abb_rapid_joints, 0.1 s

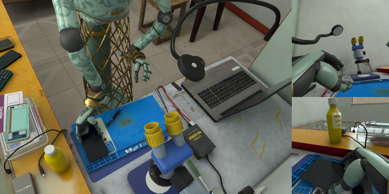R joints 68 15 24 69 35 65 45, 435 -290 790, 71 -3 -71, -7 -100 -3, 43, tips 6 1 104, 10 76 106, 5 37 63. L joints 27 14 60 69 -73 93 -11, 325 2 855, 72 -57 -40, -63 -29 -72, 39, tips 12 -13 105, 18 -65 105, 3 -65 105. Torso joints 780. Camera 797 -367 1534, -45 40 -80, 54 83 11
T_ROB_R: MoveAbsJ [67.5,15.0,23.9,69.5,35.0,65.0,45.4], vmax, fine, tool0;
T_ROB_R: g_MoveTo 42.9;
T_ROB_R: Set_thumb [5.6,0.7,104.2];
T_ROB_R: Set_index [9.9,75.7,105.5];
T_ROB_R: Set_middle [5.2,36.7,62.7];
T_ROB_L: MoveAbsJ [26.9,13.6,59.8,69.1,-73.1,93.2,-11.4], vmax, fine, tool0;
T_ROB_L: g_MoveTo 39.4;
T_ROB_L: Set_thumb [12.3,-13.2,104.6];
T_ROB_L: Set_index [17.6,-65.1,105.4];
T_ROB_L: Set_middle [3.4,-65.3,105.1];
Set_torso [780.1];

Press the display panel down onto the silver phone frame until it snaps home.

T_ROB_R: MoveAbsJ [67.7,15.1,23.7,70.0,34.9,65.3,45.5], vmax, fine, tool0;
T_ROB_R: g_MoveTo 54.3;
T_ROB_R: Set_thumb [3.6,-9.3,102.2];
T_ROB_R: Set_index [11.9,82.4,105.5];
T_ROB_R: Set_middle [5.2,36.7,62.8];
T_ROB_L: MoveAbsJ [26.9,13.6,59.8,69.1,-73.2,93.3,-11.5], vmax, fine, tool0;
T_ROB_L: Set_thumb [12.5,-13.6,104.6];
T_ROB_L: Set_index [17.6,-65.2,105.4];
T_ROB_L: Set_middle [3.4,-65.4,105.1];
